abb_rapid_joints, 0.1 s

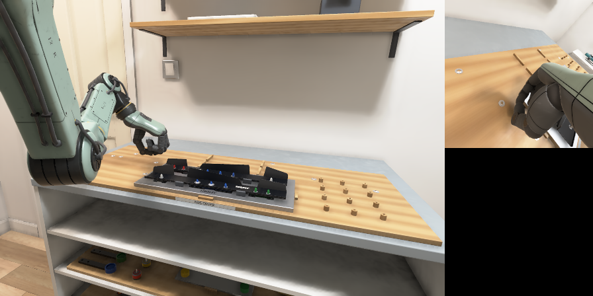R joints -47 16 99 -39 -106 78, 521 291 47, 7 6 -100, 72 -69 1, 0, tips 22 47 129, 25 63 131, 8 52 87, -13 49 77. Torso joints 679. Base. Camera -8 -375 312, 78 56 -27, 59 -81 3
MoveAbsJ [-47.1,16.0,99.1,-39.2,-105.9,78.5], vmax, fine, tool0;
g_MoveTo 0.0;
Set_thumb [22.0,46.8,128.9];
Set_index [25.1,62.7,130.9];
Set_middle [8.2,52.0,86.7];
Set_ring [-13.4,49.1,76.9];
Set_torso [678.5];
Set_base [0.0,0.0,0.0];

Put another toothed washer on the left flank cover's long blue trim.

MoveAbsJ [-47.4,16.0,97.8,-38.7,-104.8,79.8], vmax, fine, tool0;
Set_thumb [22.2,48.2,128.4];
Set_index [25.0,62.0,131.0];
Set_middle [8.1,51.9,86.4];
Set_ring [-13.4,49.1,76.7];
